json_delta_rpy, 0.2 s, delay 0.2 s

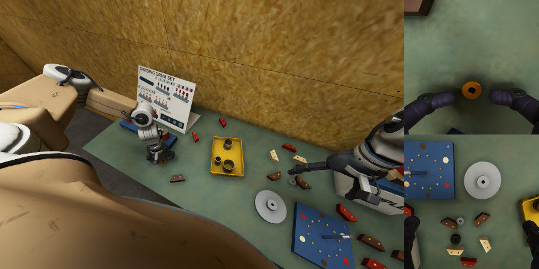R 356 -201 262, 0 0 -100, 0 100 0, 126, tips 0 -74 146, 0 74 147. L 278 370 20, 0 0 -100, -62 79 0, 37, tips 0 27 130, 0 -27 130. Base. Head 28 51. Camera 83 37 653, 55 29 -78, 47 -88 0

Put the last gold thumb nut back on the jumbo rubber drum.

{"left": {"position": {"x": -0.4, "y": -0.3, "z": -5.7}}}
